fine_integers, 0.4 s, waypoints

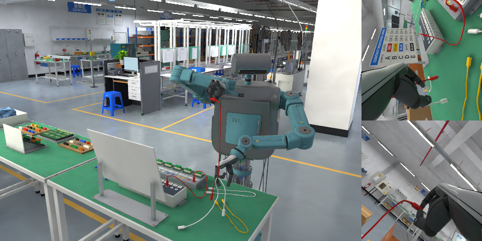R 571 -100 570, 79 -21 -58, 56 -15 82, 0, tips 18 36 106, 19 57 108, 6 45 62. L 529 -28 162, 56 15 -82, -26 97 0, 14, tips 15 -26 125, 15 -68 126, 6 -44 74. Base. Camera 1744 173 832, -91 -31 -28, -33 95 1
57073,-10018,57035,18091,13903,7188,44,1825,3552,10615,1858,5654,10801,645,4538,6219,52928,-2814,16211,-3354,25077,1040,1443,1456,-2623,12457,1527,-6776,12572,633,-4356,7404,0,0,0

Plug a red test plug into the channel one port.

57068,-10023,57049,18095,13899,7194,0,2036,5161,9707,2258,3854,9401,647,4492,6255,52922,-2825,16230,-3353,25077,1040,1420,1472,-2629,12459,1508,-6785,12576,627,-4386,7373,2,0,0
